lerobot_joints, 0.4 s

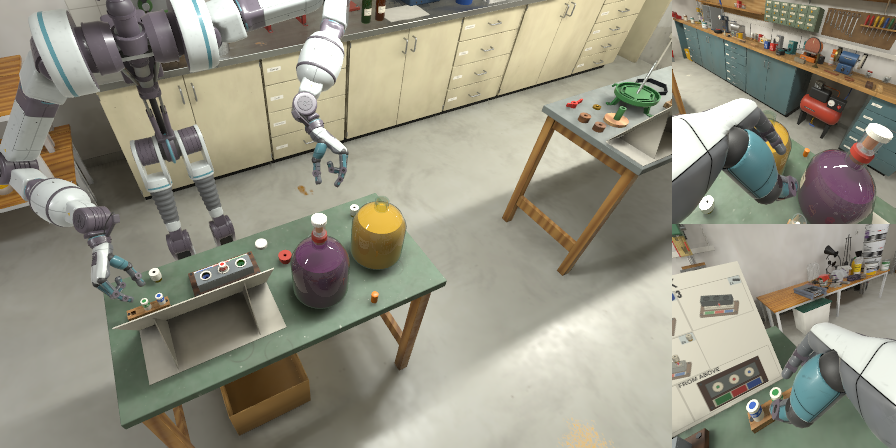R joints -5 40 -15 125 -4 -51 100, 524 -249 96, 44 48 -76, 74 -67 0, 22, tips 21 29 153, 22 88 155, 9 54 93. L joints 0 103 -23 135 5 -48 160, 539 422 305, 53 -41 -75, -62 -78 -1, 23, tips 21 -27 154, 22 -88 155, 8 -54 93. Torso joints 549. Base. Camera 1442 -16 1185, -60 31 -74, 45 89 1
{"right_j1.pos": -5.4, "right_j2.pos": 39.5, "right_j3.pos": -15.3, "right_j4.pos": 125.1, "right_j5.pos": -3.8, "right_j6.pos": -51.5, "right_j7.pos": 100.2, "right_grip.pos": 18, "right_thumb_x.pos": 21.5, "right_thumb_y.pos": 28.6, "right_thumb_z.pos": 153.4, "right_index_x.pos": 22.4, "right_index_y.pos": 87.5, "right_index_z.pos": 155.3, "right_middle_x.pos": 9.0, "right_middle_y.pos": 54.4, "right_middle_z.pos": 92.9, "left_j1.pos": 0.4, "left_j2.pos": 102.6, "left_j3.pos": -23.3, "left_j4.pos": 134.8, "left_j5.pos": 4.7, "left_j6.pos": -47.7, "left_j7.pos": 160.0, "left_grip.pos": 20, "left_thumb_x.pos": 21.1, "left_thumb_y.pos": -27.4, "left_thumb_z.pos": 153.5, "left_index_x.pos": 22.3, "left_index_y.pos": -88.1, "left_index_z.pos": 155.0, "left_middle_x.pos": 8.1, "left_middle_y.pos": -54.4, "left_middle_z.pos": 92.9, "t1.pos": 548.7, "forward.pos": 0.0, "left.pos": 0.0, "turn_left.pos": 0.0}

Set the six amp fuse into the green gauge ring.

{"right_j1.pos": -5.2, "right_j2.pos": 39.1, "right_j3.pos": -15.6, "right_j4.pos": 124.6, "right_j5.pos": -4.4, "right_j6.pos": -51.5, "right_j7.pos": 100.3, "right_grip.pos": 19, "right_thumb_x.pos": 21.6, "right_thumb_y.pos": 28.4, "right_thumb_z.pos": 153.4, "right_index_x.pos": 22.4, "right_index_y.pos": 87.7, "right_index_z.pos": 155.3, "right_middle_x.pos": 8.9, "right_middle_y.pos": 54.4, "right_middle_z.pos": 93.0, "left_j1.pos": 0.2, "left_j2.pos": 102.4, "left_j3.pos": -23.1, "left_j4.pos": 134.7, "left_j5.pos": 4.8, "left_j6.pos": -47.7, "left_j7.pos": 159.8, "left_grip.pos": 20, "left_thumb_x.pos": 21.0, "left_thumb_y.pos": -27.6, "left_thumb_z.pos": 153.5, "left_index_x.pos": 22.3, "left_index_y.pos": -88.4, "left_index_z.pos": 155.0, "left_middle_x.pos": 8.0, "left_middle_y.pos": -54.5, "left_middle_z.pos": 93.1, "t1.pos": 549.3, "forward.pos": 0.1, "left.pos": -0.2, "turn_left.pos": 0.0}
